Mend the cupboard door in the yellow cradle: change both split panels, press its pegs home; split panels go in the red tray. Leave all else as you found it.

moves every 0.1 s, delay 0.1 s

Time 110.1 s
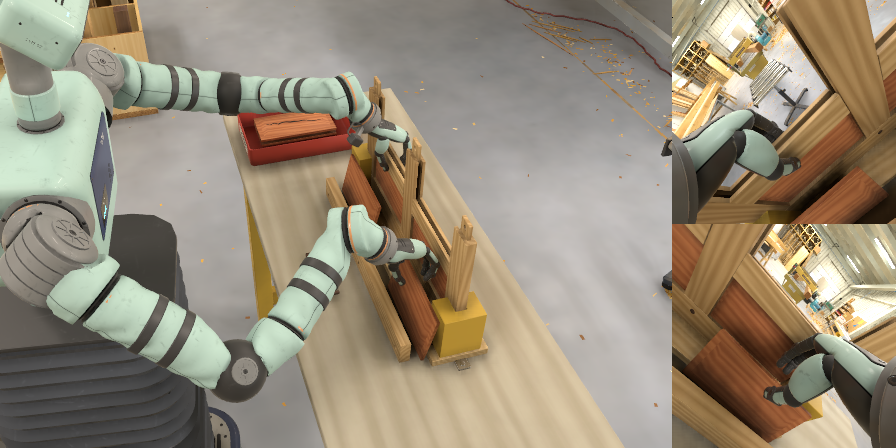C543 R531745474517598505595483528030t513518605i518561605m503560606e459725407 L525735544504600498404503474015t513474604i518447605m504447605e439713576

R505516502500502500500 Lt500501500i499499500m500499500
R501524501 Lt500501500i500499500m500499500
R496528500499501501500t500504500i500497500m500496500e495506500 L498496500t500502500i500498500m500498500
R493520498498500505500t500506500i500494500m500494500 L498486499t500502500i500498500m500497500
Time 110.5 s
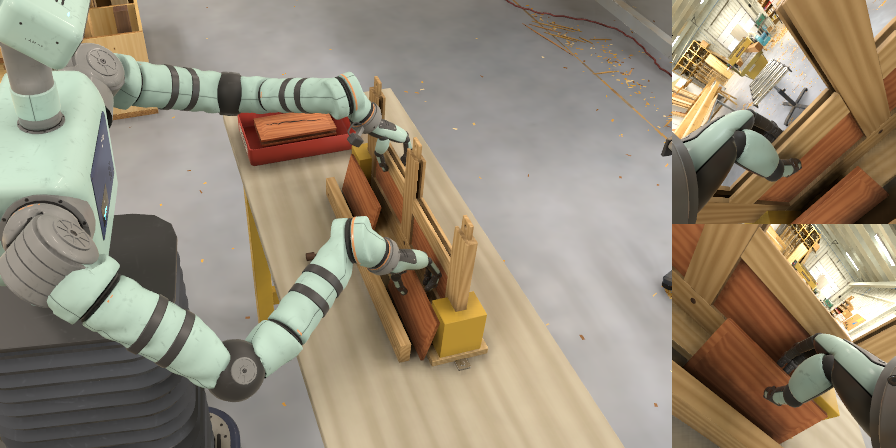C543 R532754475516599504595483526030t513518605i518561605m503560606e458727408 L525736544504600498403503474018t513476604i517445605m504445605e439713576

R492510497497500509500t500506500 L497475499t500502500i500498500
R492502498497500511500t500502499i500498499m500498499 L489469498t500505500i500495500m500495500
R494498498498500510500t500507498i500496499m500497499 L479469498501500499500
R496497499499500506500t500504500i500495500m500494500 L465480497501500498500
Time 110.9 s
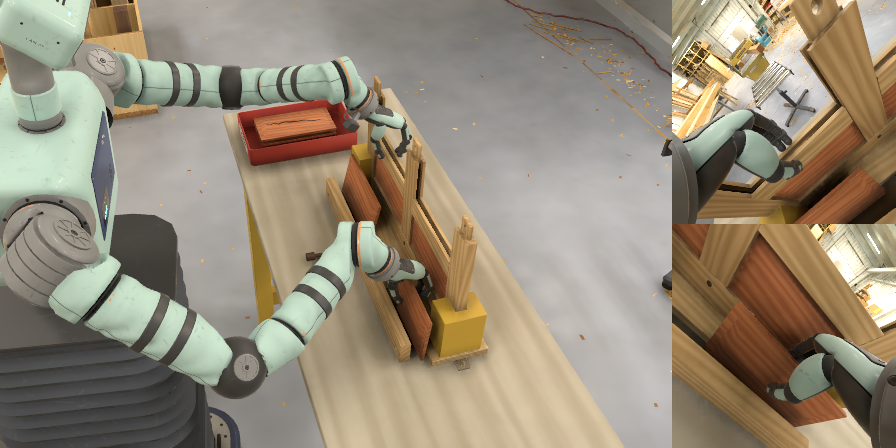C543 R529759474503600501597497526019t513524604i518555605m503555605e458727410 L522725543504600498403504474026t513480604i517441605m503441605e439710577

Ri500497500m500495500 L456496498501499497500
Rt500502501i500497500m500496500 L461517502502499496500
Rt500503499m500499499 L473533506502500496500
Rt501510496i500495498m500497498 L488542511502500497500
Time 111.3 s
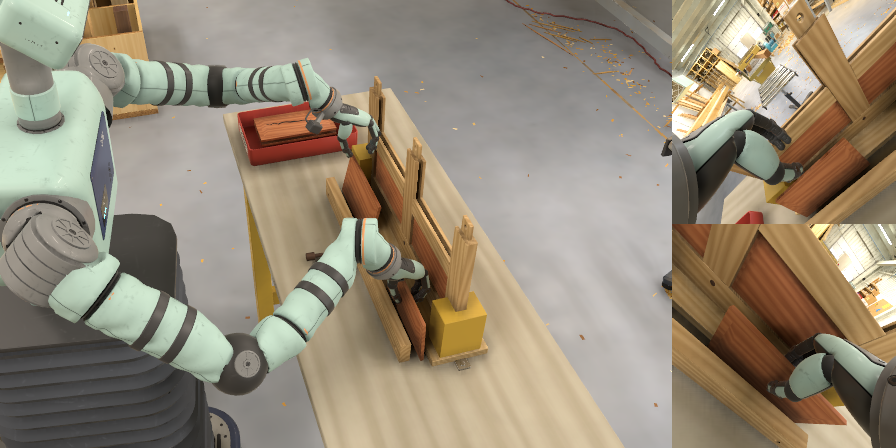C543 R528758474500600500597500526012t513526605i518551605m503551606e459726410 L505730544511599501404511474030t513482604i518439605m503439605e427716586

R499496499t502516494i499491497m500495498 L501543514503499497500
R498485499m500494497 L508532515502499496500
R496472499t501515495i499490497 L509519513502500496500
R495458500500500499500m501494498 L505508508
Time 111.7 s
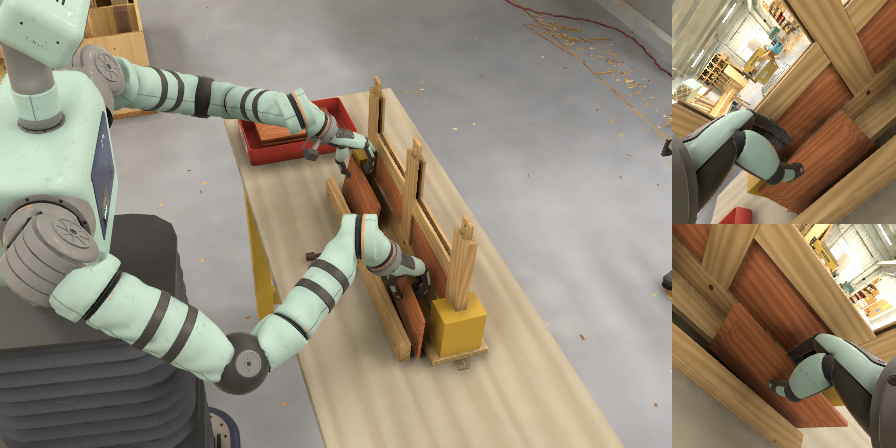C543 R528753474500600500597500526009t513529604i517551605m503550605e460725410 L508745551516599504405517473030t513482604i518439605m503439605e420722587

R495450501500500498500
R497446503501500497500i500490496 L499498500500499499500
R498445505501500495500
R499446507501500494500
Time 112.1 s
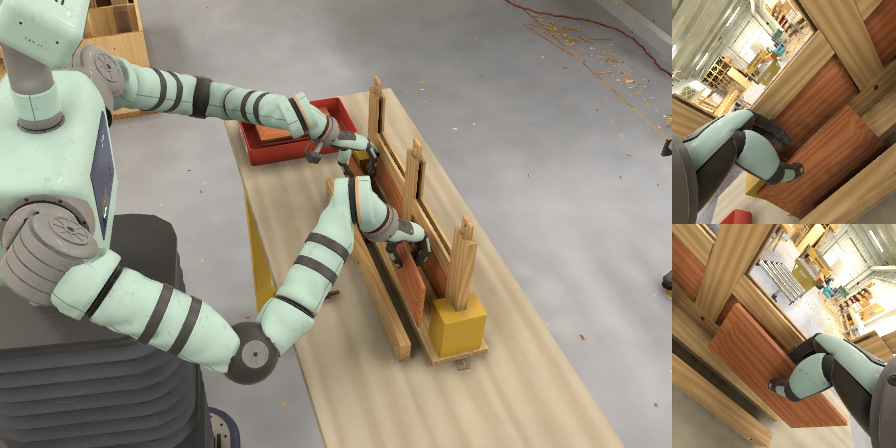C543 R527730475505600501596495526009t513529604i518550605m504550606e464718411 L508745551518598505406518473030t513482604i518439605m503439605e420722587

R499447509502499494500
R498447511502499492500
R497447513502500490500
R497448513503500490500e510476510
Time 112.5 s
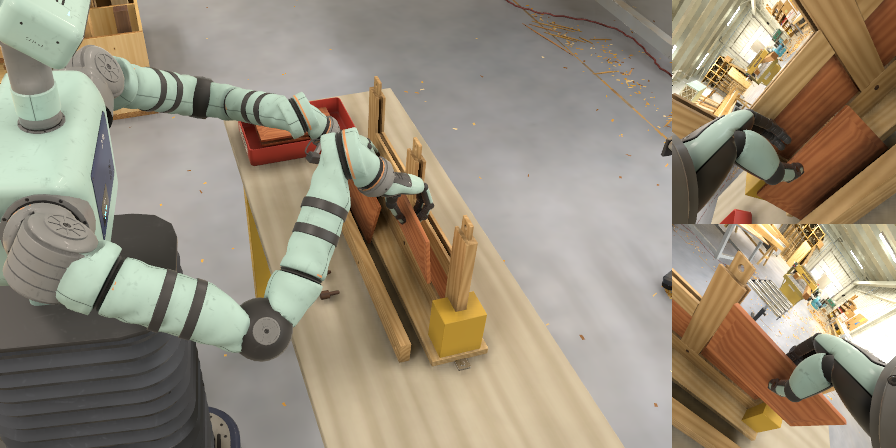C543 R527711479515599504595484527009t513529604i518550605m504550606e468711415 L508745551518598505406518473030t513482604i518439605m503439605e420722587

R498450513503499490500
R498458511503499492500
R498469507502500494500 L499499499
R498482503
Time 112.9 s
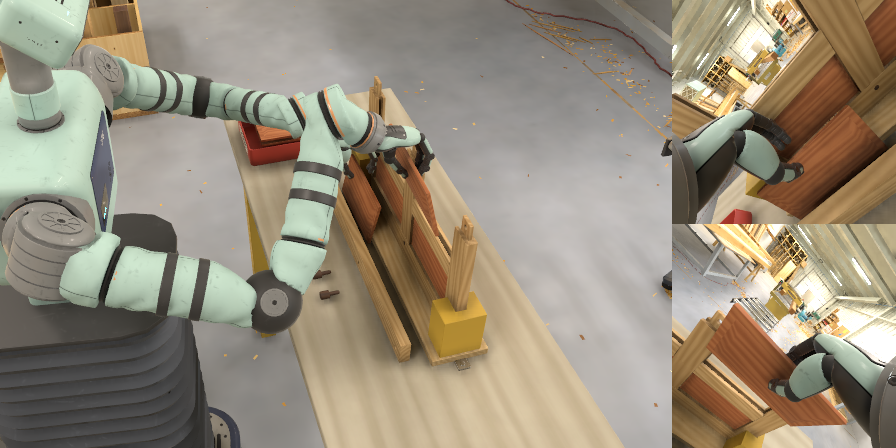C543 R527691485528596508592471526009t513529604i518550605m504550606e472701419 L508745552518598505406518473030t513482604i518439605m503439605e420722587

hold
R499498499
hold
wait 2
R506500501500499498500 L501507499
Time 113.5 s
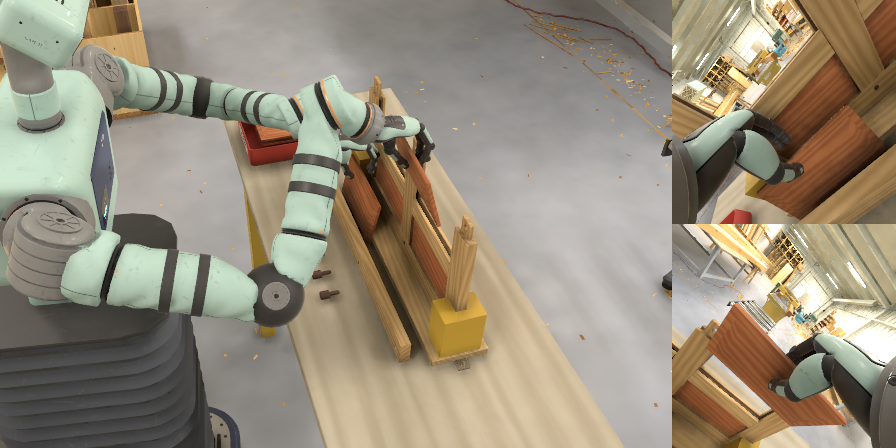C543 R527689486529595508592470526009t513529604i518550605m504550606e472699420 L508745551518598505406518473030t513482604i518439605m503439605e420722587

R514502504500498497500 L503518499500500501500e501503497
R518504504500498498500 L501525499e498506497
R518504504500499498500 L497527499499499501500t500498501i500503500m500503500e495509496
R512504503 L494519498498499505500t500496501i500505500m500505500
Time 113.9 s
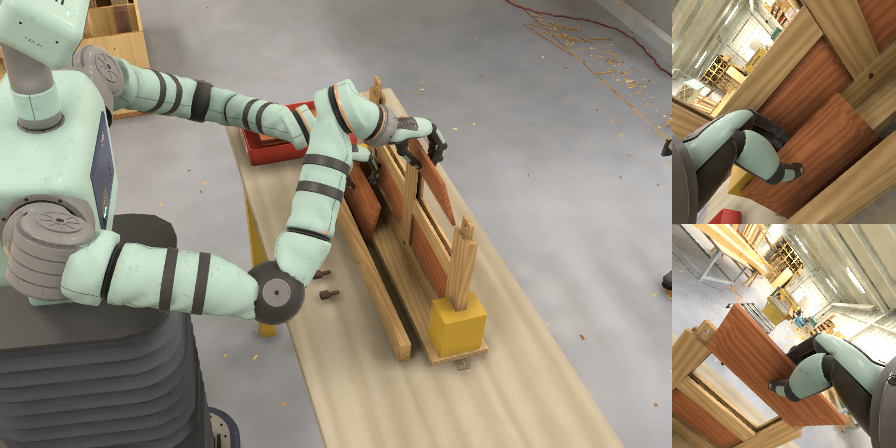C543 R534691488532594508590467528009t513529604i518550605m504550606e473699421 L509754551516599505405517472030t513482604i518439605m503439605e420724586

R505504501 L493508497497500509500t500496500i500505500m500505500
R499503499 L494501497497501511500t500494500i500505500m500505500
R496501498 L495498498498500510500t500495499i500503499m500502499
R495501497 Lt500499500i500502500m500502500
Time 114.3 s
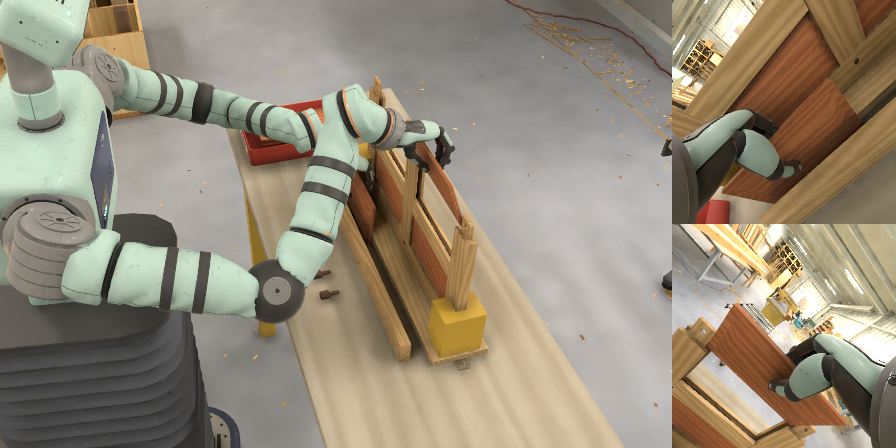C543 R536693488533594508590466528009t513529604i518550605m504550605e473699421 L506759551503600501404503472019t513477605i517445605m504445606e420724585

R495501498500500501500 L499498499499500502500t500496500i500505500m500505500
R499500499499500503500 Li500503500
R504499500498500506500 Lt500496500i500505500m500505500
R505497501498500508500 Lt500497499i500502499m500501499
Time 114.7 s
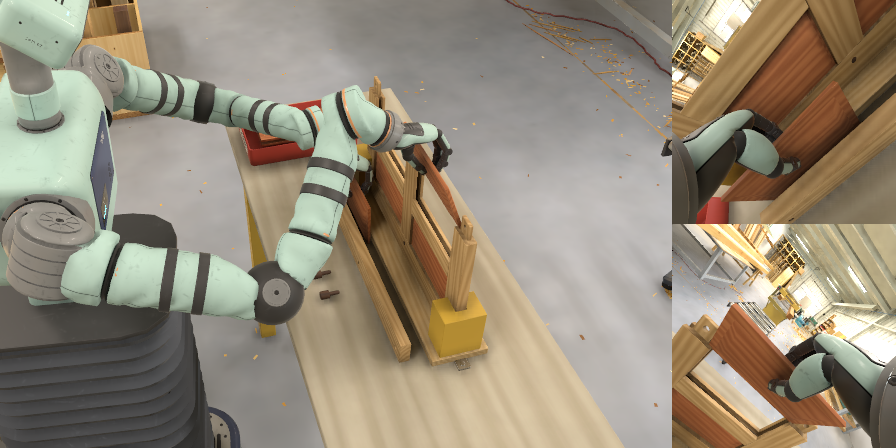C543 R535694488530595507591469529009t513528604i518550604m504550605e472699421 L506759550500600500404500472012t513474605i517449605m504449606e421724585

R505497501498500509500 L498496499t501491497i500506498m500502498
R505498501498500508500 L497485499t502484494i500509496m500504497
R505498501498500508500 L496471498t502483494i500510496m500505498
R505498501498500508500 L496458496501500498500i499511496m500506498
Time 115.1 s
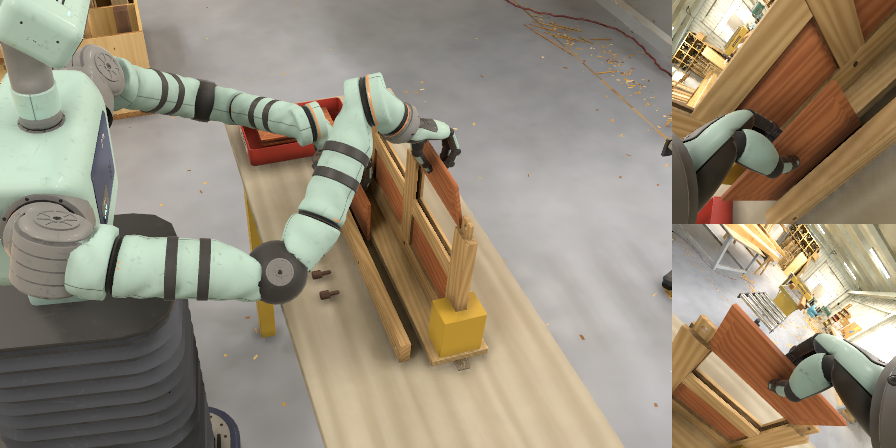C543 R538694489517598504594482529009t513528604i518550604m504550605e474694426 L506755550500600500404500472009t513472604i518450605m503450605e422723585

R505497501498500508500 L497449493501500496500
R505497500498500507500 L497446490502500494500
R504497500498500506500 L497446487503500492500t501484494
L496446485503500491500
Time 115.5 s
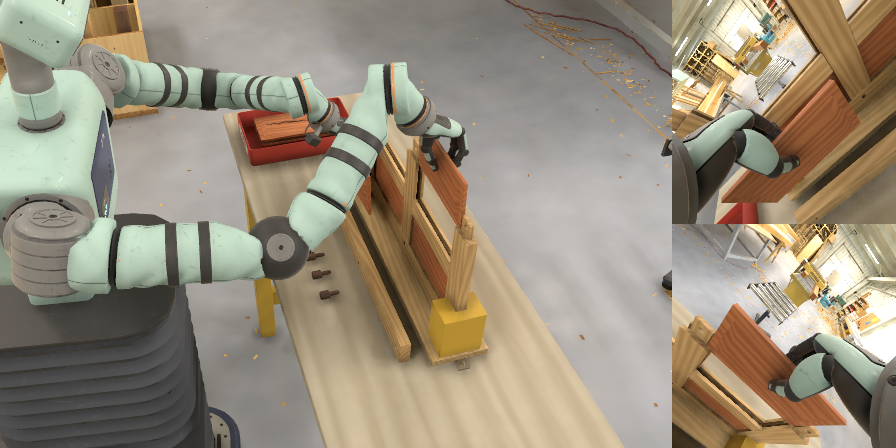C543 R541693490504600500595497530009t513528604i518550605m504550605e474685433 L505731547509600503404509472009t513472604i517451605m503450605e427715587

R499498499 L497445485503500491500
L500445487502501492500
L503446489502501492500
L508447491502500493500
